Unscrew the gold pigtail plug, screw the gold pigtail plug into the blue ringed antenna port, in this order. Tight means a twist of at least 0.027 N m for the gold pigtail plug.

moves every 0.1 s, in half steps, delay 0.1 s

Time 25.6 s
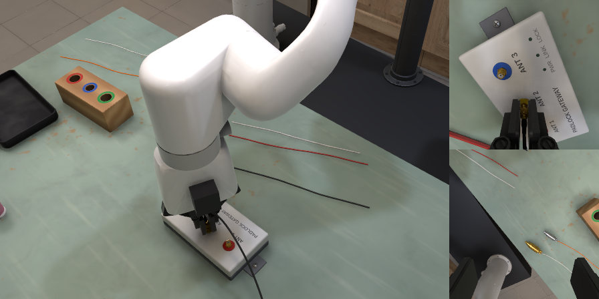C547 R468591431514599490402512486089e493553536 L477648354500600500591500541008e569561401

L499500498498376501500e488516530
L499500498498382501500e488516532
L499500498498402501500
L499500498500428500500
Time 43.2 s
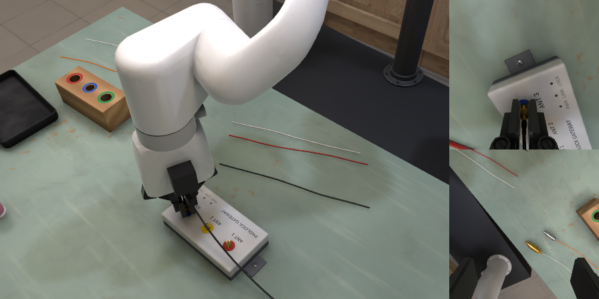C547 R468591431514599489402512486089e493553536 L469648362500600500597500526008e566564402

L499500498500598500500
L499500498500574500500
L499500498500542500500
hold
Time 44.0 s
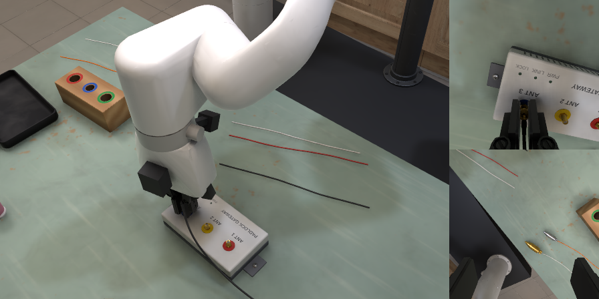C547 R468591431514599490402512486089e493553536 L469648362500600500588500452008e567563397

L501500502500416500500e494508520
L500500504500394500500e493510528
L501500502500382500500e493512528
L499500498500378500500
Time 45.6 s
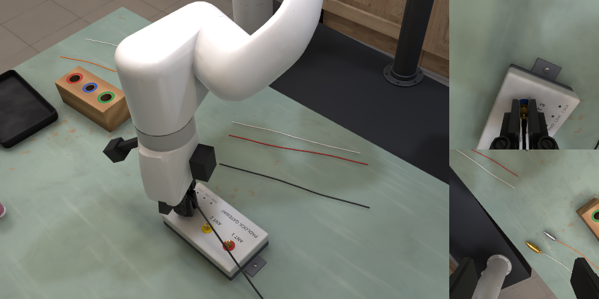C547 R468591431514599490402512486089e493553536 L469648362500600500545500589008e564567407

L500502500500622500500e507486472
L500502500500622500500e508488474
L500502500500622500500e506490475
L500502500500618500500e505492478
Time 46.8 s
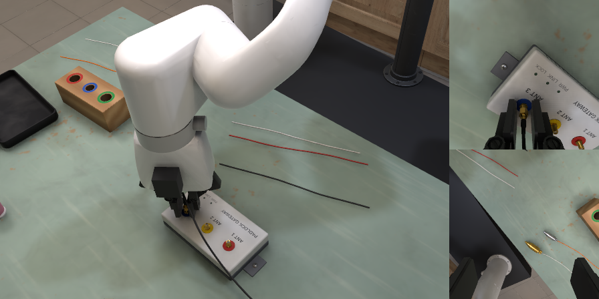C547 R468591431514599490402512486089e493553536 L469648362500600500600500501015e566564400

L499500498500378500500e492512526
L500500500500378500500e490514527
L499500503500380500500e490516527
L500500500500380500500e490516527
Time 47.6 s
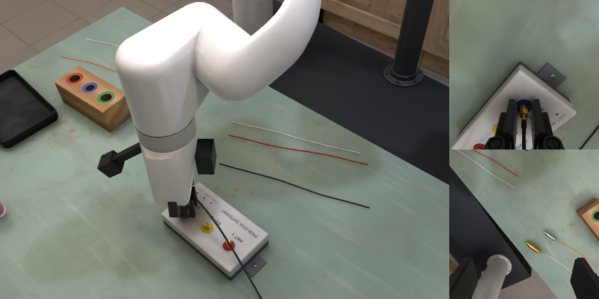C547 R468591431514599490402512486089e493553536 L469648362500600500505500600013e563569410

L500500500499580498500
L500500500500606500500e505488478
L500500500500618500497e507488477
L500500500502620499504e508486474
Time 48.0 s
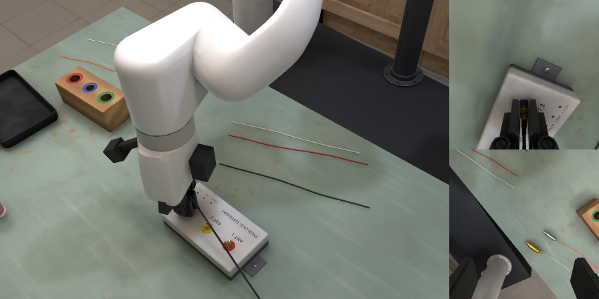C547 R468591431514599490402512486089e493553536 L469648362500600500546500589008e564567407

L500500500500622500500e507488472
L500500500500622500500e508488474
L500500500500622500500e507490477
L500500500502616499500e505492478
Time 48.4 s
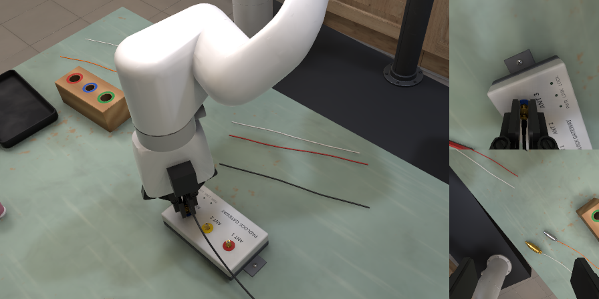C547 R468591431514599490402512486089e493553536 L469648362500600500594500535008e565564402

L500500500502598499500
L500500500500570500510
L500500500500518500506
L500500500500466500500
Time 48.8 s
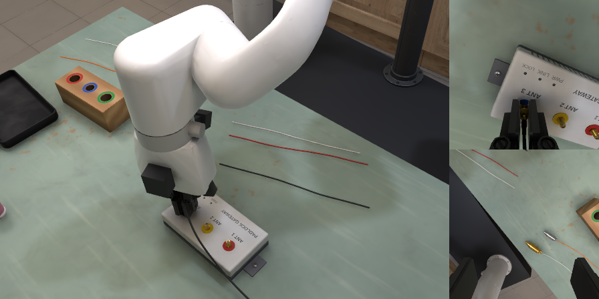C547 R468591431514599490402512486089e493553536 L469648362500600500593500464008e566563398

L499500498500420500500e495506518
L500500500500394500500e493508523
L500500500500382500500e494510525
L500500500500378500500e494510525
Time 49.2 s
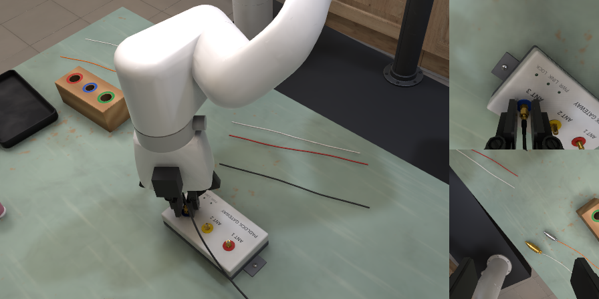C547 R468591431514599490402512486089e493553536 L469648362500600500600500501014e566564400

L500500500500378500500e492512526
L500500500500378500500e491514528
L500500500500378500500
L500500500500382500500
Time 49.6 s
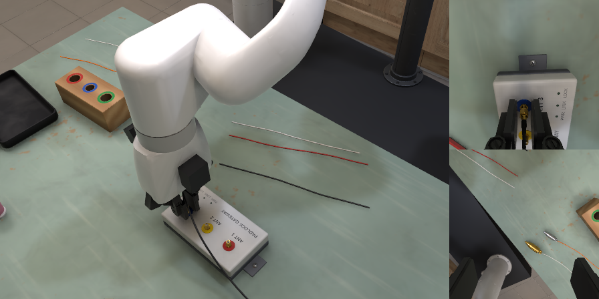C547 R468591431514599490402512486089e493553536 L469648362500600500566500575014e564566405

L500500500499400498500
L500500500499432498493e493514519
L499500503500484500500e498506510
L500502500500534500500
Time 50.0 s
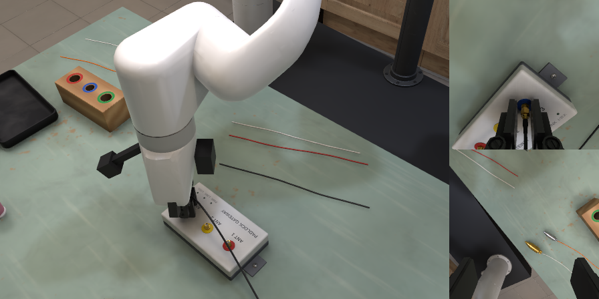C547 R468591431514599490402512486089e493553536 L469648362500600500509500600014e563569409

L502500499500578500500
L502502499500606500500
L502502499500618500497e508486474
L502502499502622499500e507488477
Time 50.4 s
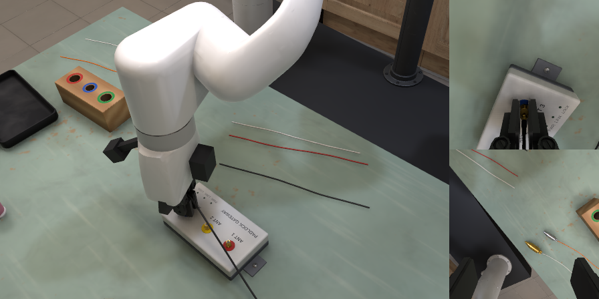C547 R468591431514599490402512486089e493553536 L468648362500600500545500589008e564567407

L500502500502624499500e506490475
L500502500500622500500e506488475
L500502500500620500500e507490477
L500502500500616500500e505492478
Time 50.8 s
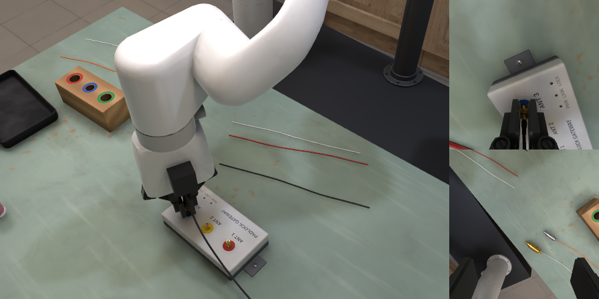C547 R468591431514599490402512486089e493553536 L469648362500600500597500525008e565564402

L500500500500598500500e504494480
L500500500500574500500e503496488
L500500500500540500500
L500500500500516500500
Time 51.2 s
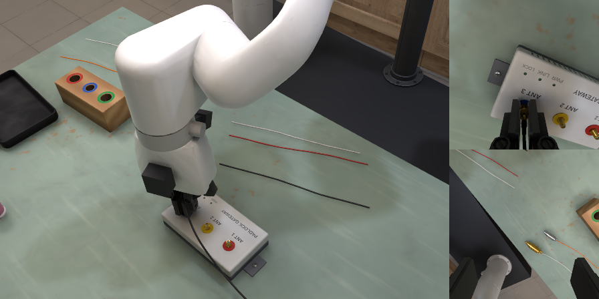C547 R468591431514599490402512486089e493553536 L469648362500600500591500459008e567563398

hold
hold
L499500498500476500507
L499500498500448500500
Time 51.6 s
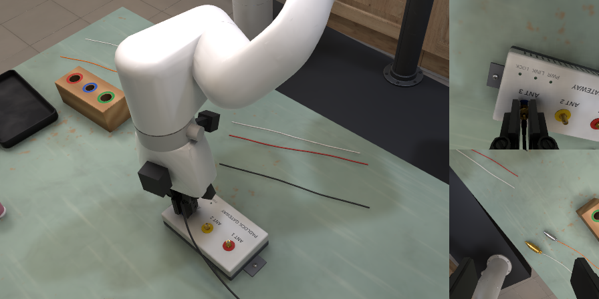C547 R468591431514599490402512486089e493553536 L469648362500600500588500452008e567563398

L500500500500416500500
L501500502500394500500e494508520
L500500500500380500500e492510526
L500502500500378500500e491512528
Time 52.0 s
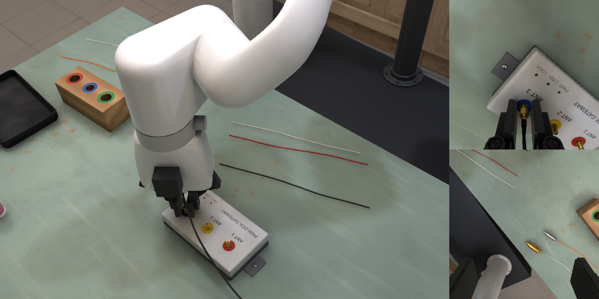C547 R468591431514599490402512486089e493553536 L469648362500600500600500501015e566563400

L500500500500378500500e492512526
L500500500500378500500e490514527
L498500501500378500500e490516527
L500500500500382500500e490516527
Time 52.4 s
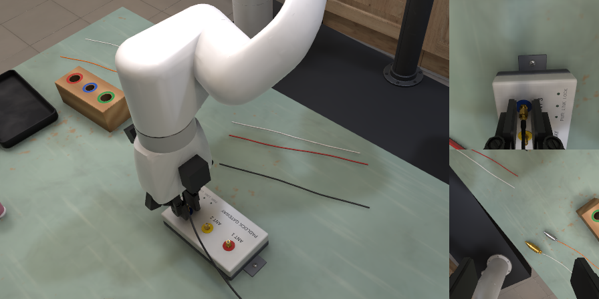C547 R468591431514599490402512486089e493553536 L469648362500600500566500575015e564566405

L500500500500402500500e492514521
L500500500500430500492e494510516
L500500500500484500500
L500500500500534500500
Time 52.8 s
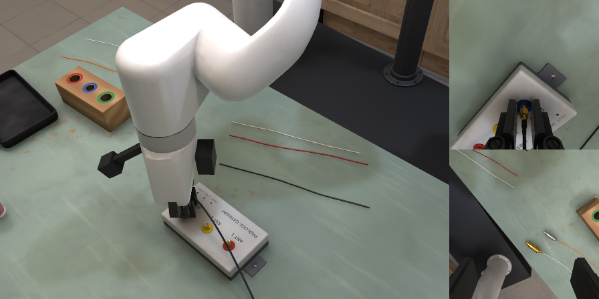C547 R468591431514599490402512486089e493553536 L469648362500600500504500600011e563569410

L500500500500578500500
L500500500500606500500e507486477
L500500500500620500497e507488477
L500500500500624500500e506488475
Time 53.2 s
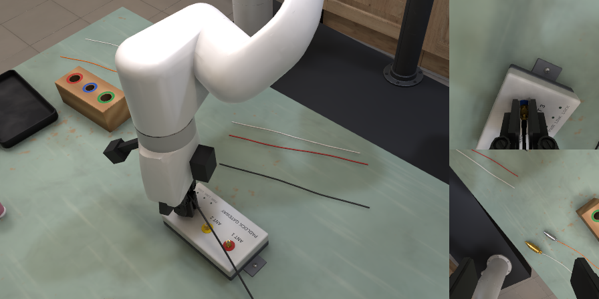C547 R468591431514599490402512486089e493553536 L469648362500600500536500593008e564567407

L500500500500624500500e507486472
L500500500500620500500e508488474
L500500500500622500500e506490475
L500500500500618500500e505492478
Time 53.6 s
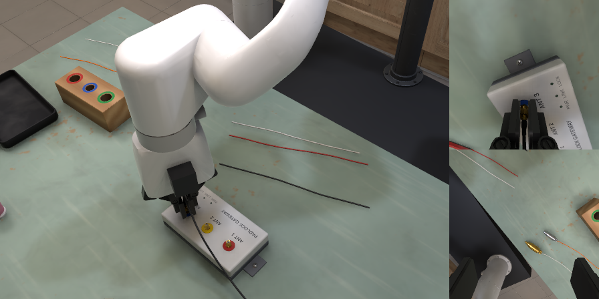C547 R468591431514599490402512486089e493553536 L469648362500600500597500526008e565564402

L500500500502598499500
L500500500500570500507
L500500500500518500500
L500500500500466500500
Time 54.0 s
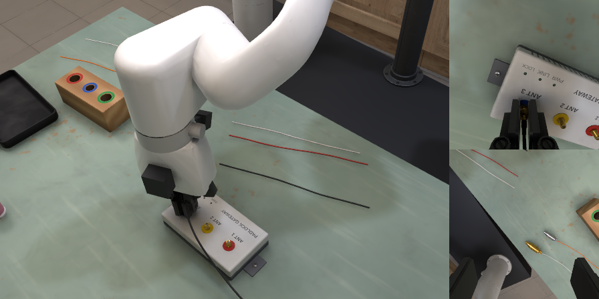C547 R468591431514599490402512486089e493553536 L469648362500600500593500464008e566563398

L500500500500420500500
L500500500500394500500e493508523
L500500500500382500500e493512528
L500500500500376500500e491512528
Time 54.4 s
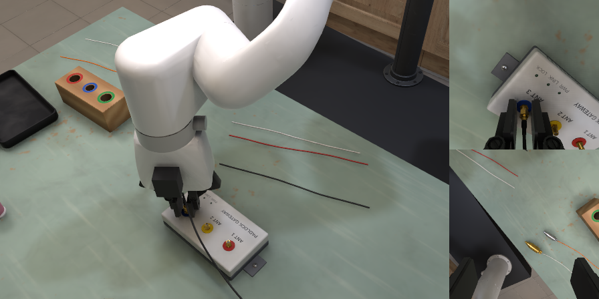C547 R468591431514599490402512486089e493553536 L469648362500600500600500500015e566563400

L500498500500376500500e492512526
L500500500500378500500e490514527
L500500500500378500500e490516527
L500500500500384500500e490516527
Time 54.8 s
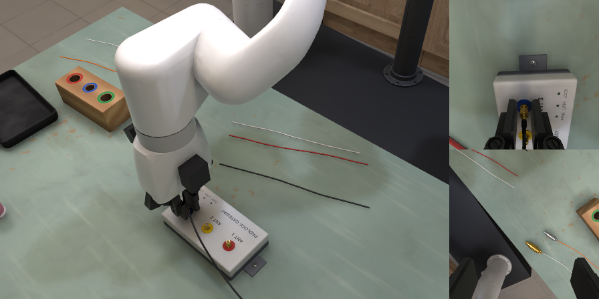C547 R468591431514599490402512486089e493553536 L469648362500600500574500568015e564566405

L498498501500402500500
L500502500500430500492
L500500500500482500500
L502500499500534500500
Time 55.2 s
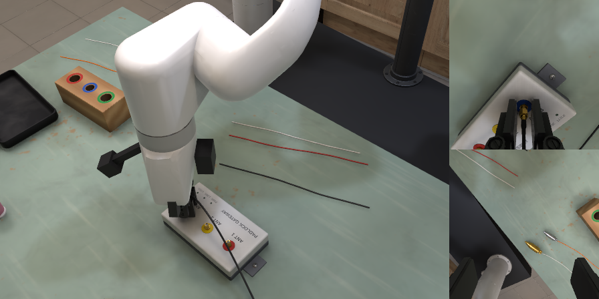C547 R468591431514599490402512486089e493553536 L468648363500600500505500600011e563569409

L500500500500580500500e506490484
L500500500500606500500e506488480
L500500500500618500497e506486475
L500500500500620500500e509486472
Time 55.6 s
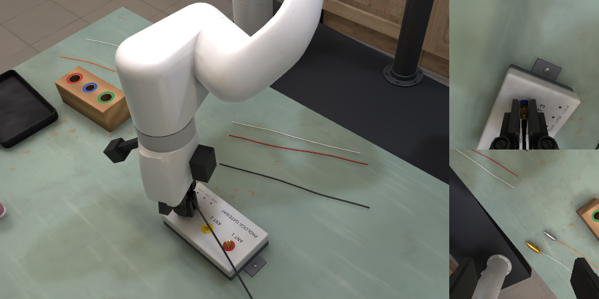C547 R468591431514599490402512486089e493553536 L469648362500600500537500593008e564567407

L500500500500622500500e507486472
L500500500500622500500e506488475
L500500500500624500500e506490475
L500500500500620500500e505492478
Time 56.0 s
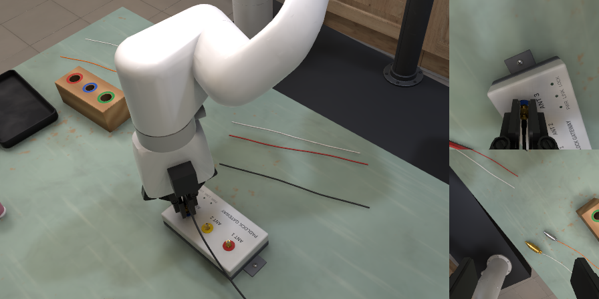C547 R468591431514599489402512486089e493553536 L469648362500600500593500536008e565564402

L500500500500600500500
L500500500500568500507
L500500500500516500500
L500500500500468500500
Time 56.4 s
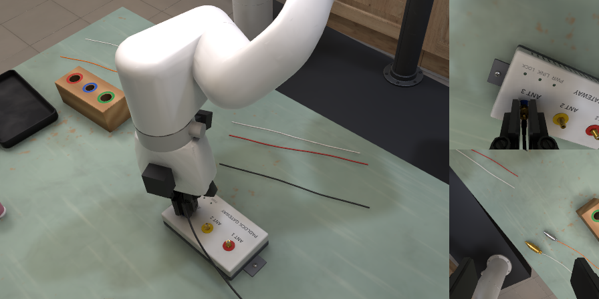C547 R468591431514599490402512486089e493553536 L469648362500600500591500459010e567563398

L500500500500422500500
L500500500500394500500e492510521
L500500500500380500500e491512528
L500500500500378500500e491512528
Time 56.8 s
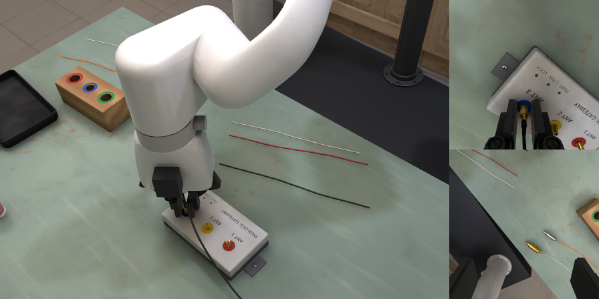C547 R468591431514599490402512486089e493553536 L469648362500600500600500491015e566563400

L500500500500378500500e492512526
L499500498500378500500e492514526
L499500503500380500500e490516527
L500500500500382500500e490516527
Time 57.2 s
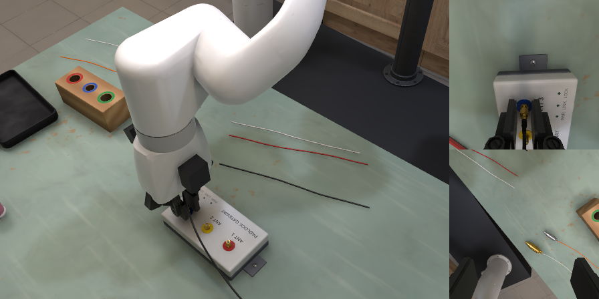C547 R468591431514599490402512486089e493553536 L469648362500600500567500575015e564566405

L500500500500402500500e492514521
L500500500500430500492e494510516
L500502500500482500500
L500500500500532500500
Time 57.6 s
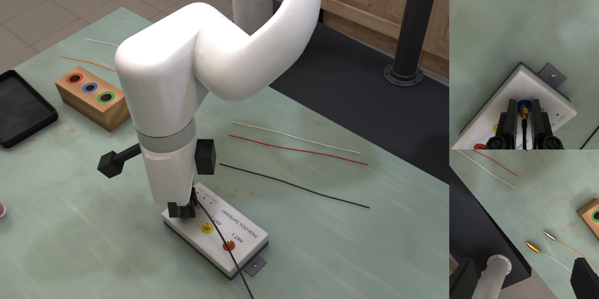C547 R468591431514599490402512486089e493553536 L469649362500600500505500600010e563569410

L500500500500580500500
L500500500500606500500e507486477
L500500500500620500497e509486476
L500500500500622500500e508486474
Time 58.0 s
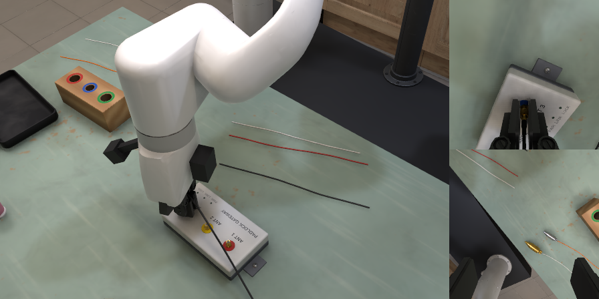C547 R468591431514599490402512486089e493553536 L469648362500600500545500589008e564567407

L500500500500624500500e507486472
L500500500502624499500e506488475
L500500500502624499500e506490475
L500500500500618500500e507490477
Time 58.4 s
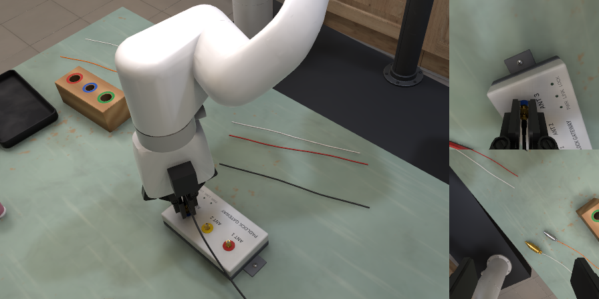C547 R468591431514599490402512486089e493553536 L469649362500600500597500526008e565564402

L500500500500598500500e505492482
L500500500500572500500e503496488
L500500500500542500500
hold
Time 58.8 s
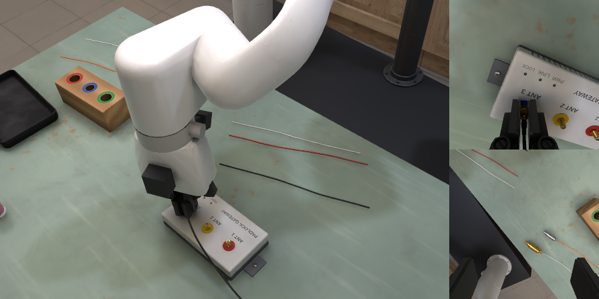C547 R468591431514599490402512486089e493553536 L469649362500600500591500459008e566563398

hold
hold
L500500500500476500507
L500500500500450500500
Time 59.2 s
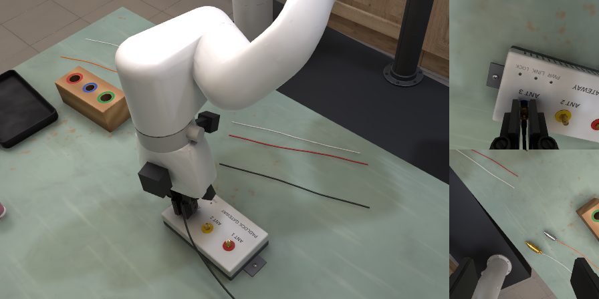C547 R468591431514599490402512486089e493553536 L469649362500600500588500452008e567563398

L500500500500416500500
L500500500500394500500e492508521
L500500500500380500500e493512528
L500500500500378500500e491512528
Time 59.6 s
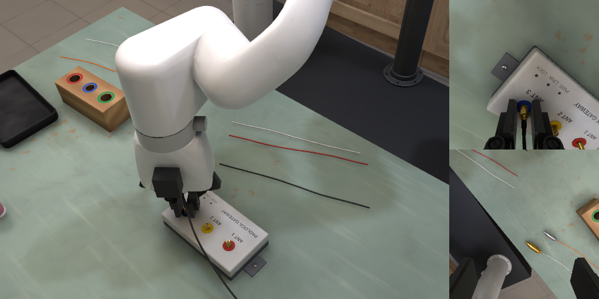C547 R468591431514599490402512486089e493553536 L469649362500600500600500501015e566563400

L500500500500378500500e492512526
L499500498500376500500e492514526
L499500503500378500500e490516527
L500500500500384500500e490516527
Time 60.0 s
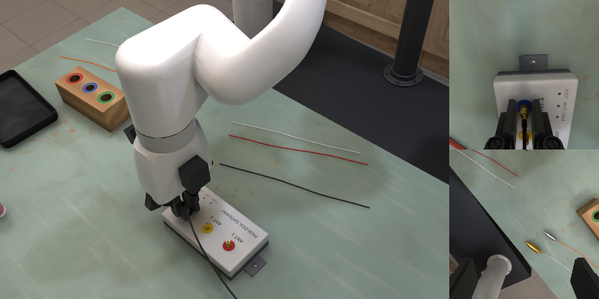C547 R468591431514599490402512486089e493553536 L469649362500600500566500575015e564566405

L500498500500402500500e492514521
L500500500500430500492e494510516
L500500500500482500500
L500500500500532500500
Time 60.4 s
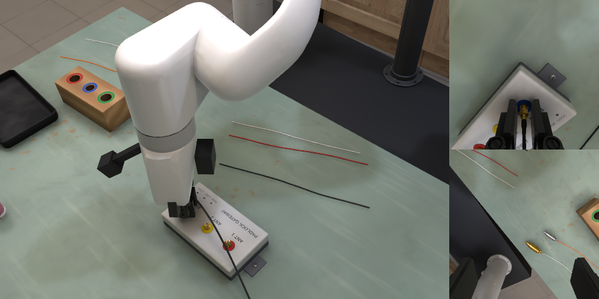C547 R468591431514599490402512486089e493553536 L469648362500600500505500600010e563569409

L500500500500578500500
L500500500500606500500e507486477
L500500500500620500497e507486477
L500500500500622500500e506488475
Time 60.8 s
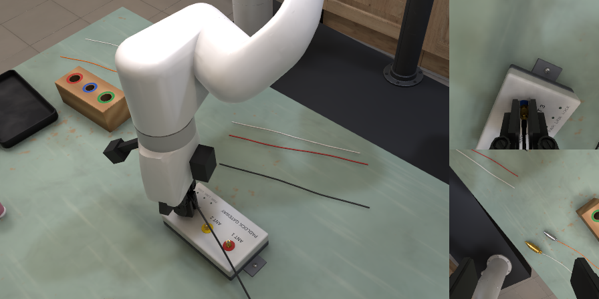C547 R468591431514599490402512486089e493553536 L468648362500600500545500589008e564567407

L500500500500622500500e507488472
L500500500500622500500e507488472
L500500500500622500500e506490475
L500500500500618500500e505492478
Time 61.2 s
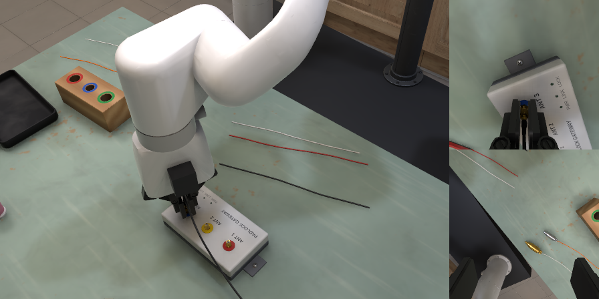C547 R468591431514599490402512486089e493553536 L469648362500600500597500526008e566564402

L500500500502600499500
L500500500500568500507
L500500500500518500500
L500500500500468500500
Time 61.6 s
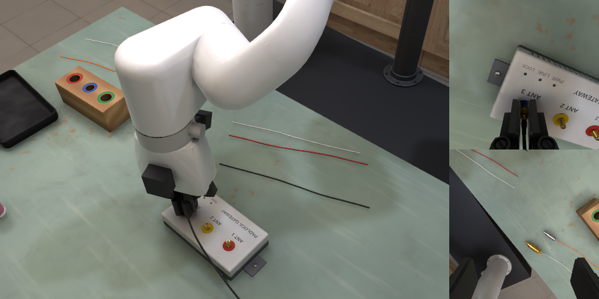C547 R468591431514599490402512486089e493553536 L469648362500600500591500460008e567563398

L499502498500422500500
L500502500500394500500e493510523
L500500500500380500500e491512528
L500498500500376500500e491512528
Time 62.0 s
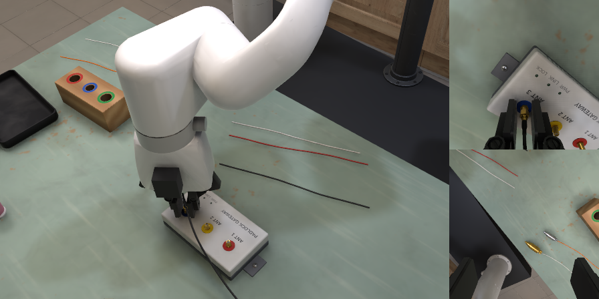C547 R468591431514599490402512486089e493553536 L469649362500600500600500500015e566563400

L500498500500376500500e492512526
L500500500500378500500e492514526
L501500502500378500500e490516527
L500500500500382500500e490516527
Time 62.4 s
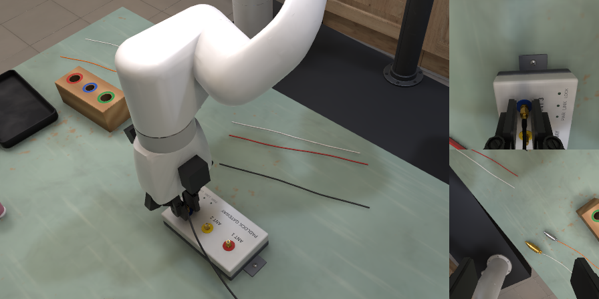C547 R468591431514599490402512486089e493553536 L469648362500600500574500567015e564566405

L499500498500400500500e491514522
L500500500500428500492
L500502500500474500500
L500500500500514500500
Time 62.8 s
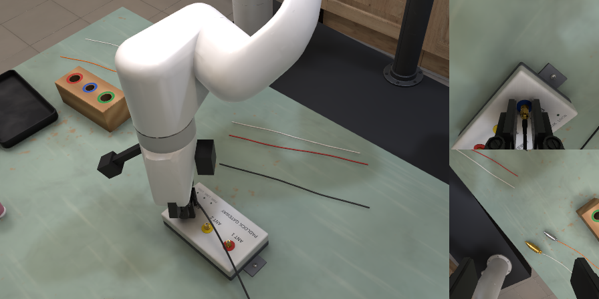C547 R468591431514599490402512486089e493553536 L469649362500600500505500600014e563569409

L500502500500548500500
L500502500500566500500
L500502500500576500497e504492485
L500502500500578500500e503492488
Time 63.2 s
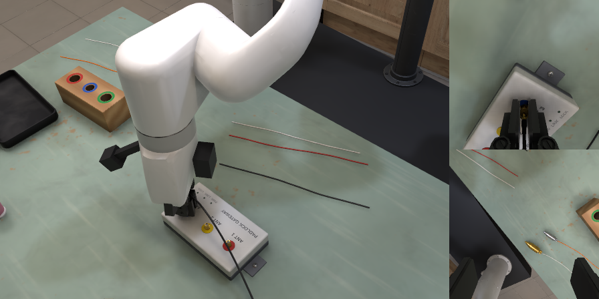C547 R468591431514599490402512486089e493553536 L469648362500600500527500596008e564567407

L500502500500578500500e505492487
L500502500500572500500e504492485
L500500500500500500504
hold
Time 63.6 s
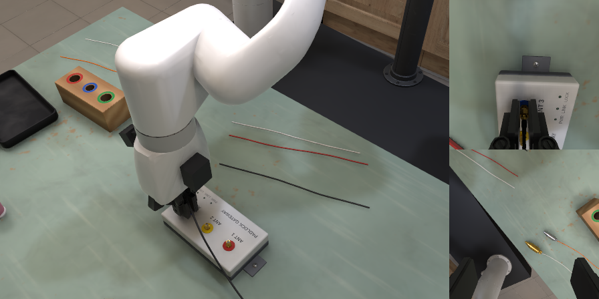C547 R468591431514599490402512486089e493553536 L468648362500600500568500574008e564566405

hold
hold
hold
L500500500500500500517
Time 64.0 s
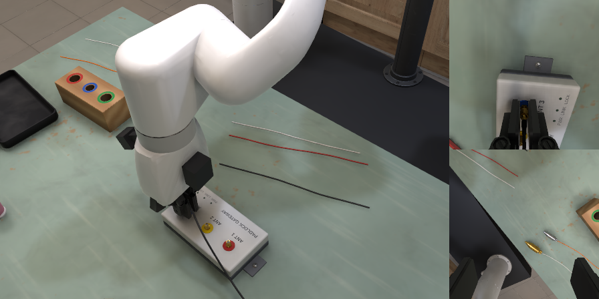C547 R468591431514599490402512486089e493553536 L469649362500600500563500578008e564566405

hold
hold
hold
L500498500500500500504
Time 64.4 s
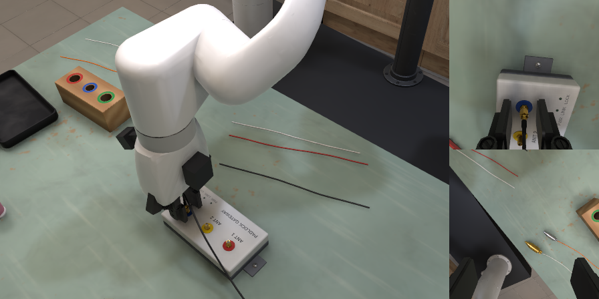C547 R468591431514599490402512486089e493553536 L469649362500600500563500578025e564566405

L500490500
L500474500500500500514
L500448500500500504500
L500424500498500510523e533476495
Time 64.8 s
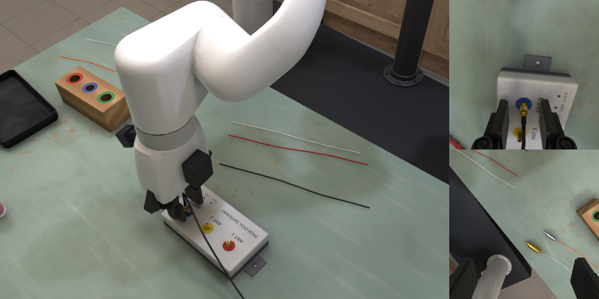C547 R468591431514599490402512486089e493553536 L469647362500600500563500578037e565565405

L507408501496500520500
L520406504494500529523
L530420503494500534500
L537442503496500529500
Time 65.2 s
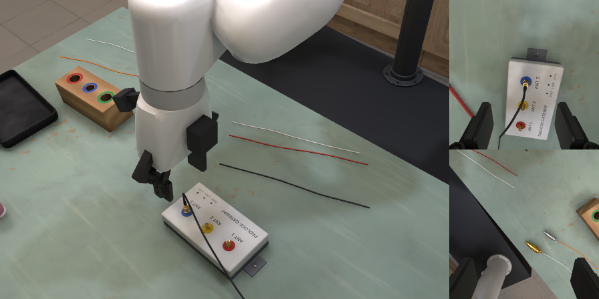C547 R468591431514599490402512486089e493553536 L469632363490600498563508578063e577558402

L539468508497500521500e617474326
L540472510496500520511e605502318
L555456514495502527500e620524346
L573436519494502534507e637536391
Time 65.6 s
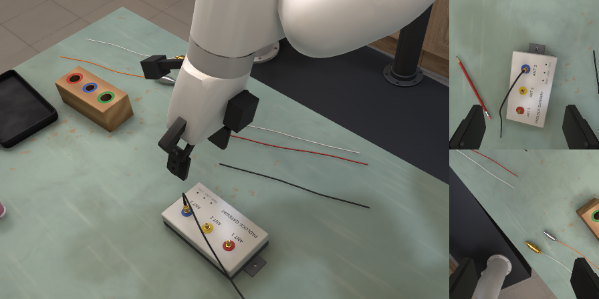C547 R468591431514599489402512486089e493553536 L477622363472596495560521578076e601551373

L578444512495500531500e629540431
L562460506495500522500e599534462
L537482507496500511500
L515492499
